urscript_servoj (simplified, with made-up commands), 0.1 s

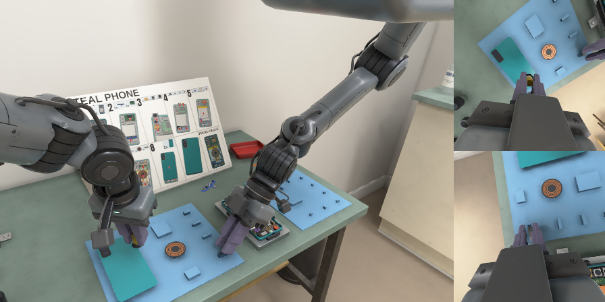R joints 27 24 -101 94 -13 -28 29, 174 83 28, 0 59 -81, 100 -2 -1, 15. L joints -9 66 -47 123 -31 -41 54, 226 256 101, 18 -18 -97, -71 -71 0, 14. Torso joints 617. Base. Camera -221 378 521, 71 -52 -47, -57 -82 4
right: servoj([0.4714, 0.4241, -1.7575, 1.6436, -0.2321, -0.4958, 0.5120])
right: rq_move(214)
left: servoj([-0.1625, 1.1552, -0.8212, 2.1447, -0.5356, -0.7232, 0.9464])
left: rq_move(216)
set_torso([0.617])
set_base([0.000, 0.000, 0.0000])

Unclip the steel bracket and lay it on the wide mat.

right: servoj([0.4682, 0.4174, -1.7578, 1.6283, -0.2321, -0.4951, 0.5098])
left: rq_move(255)
